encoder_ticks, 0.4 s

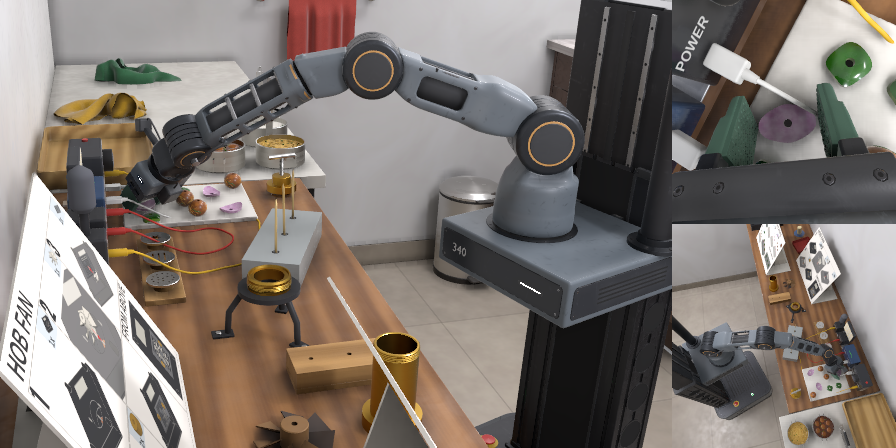R joints 34 63 57 129 -33 75, 605 -458 32, 23 -65 -72, -95 -32 0, 53. Torso joints 484. Base. Camera 1089 912 576, -52 -77 -38, -84 55 3
2431,2768,2699,3517,1676,2901,53,484,0,0,2048

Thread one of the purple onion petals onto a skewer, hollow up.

2431,2767,2703,3513,1682,2908,47,484,0,0,2048
